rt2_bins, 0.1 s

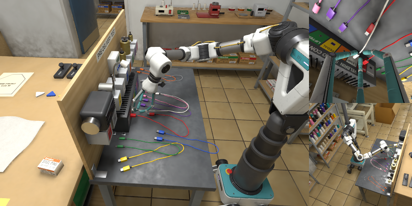R 676 -122 61, 39 5 -92, -13 99 0, 20, tips 0 -17 200, 14 8 200, -14 8 200. Base. Camera 561 628 740, 3 -77 -64, -100 -4 1

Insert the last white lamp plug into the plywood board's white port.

0 123 127 139 128 128 128 216 128 125 128 131 130 128 125 131 128 128 128 128
